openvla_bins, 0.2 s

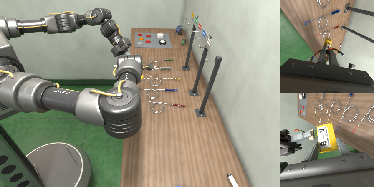R -41 -92 934, -1 2 100, 46 89 -1, 59. L -48 -160 988, 53 84 9, 65 -34 -68, 9. Camera 1534, 2 -74 -67

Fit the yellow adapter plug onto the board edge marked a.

128 128 128 128 128 128 114 129 130 128 128 128 128 0
